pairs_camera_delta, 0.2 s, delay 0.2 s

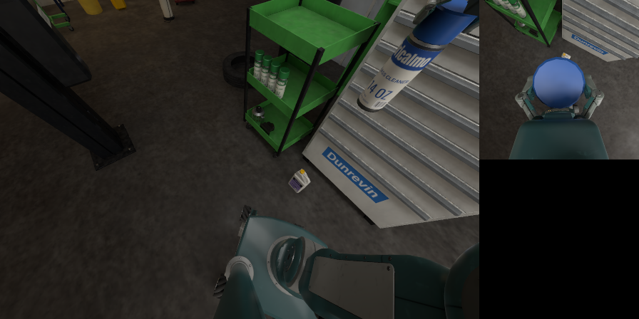R 367 -247 293, 24 -5 97, 91 37 -20, 64. Base. Camera 625, 0 -48 -88

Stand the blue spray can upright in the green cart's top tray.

position x=-1 y=+0 z=-1 grip=-10 | base forward=+95 left=+94 turn_left=-5.0
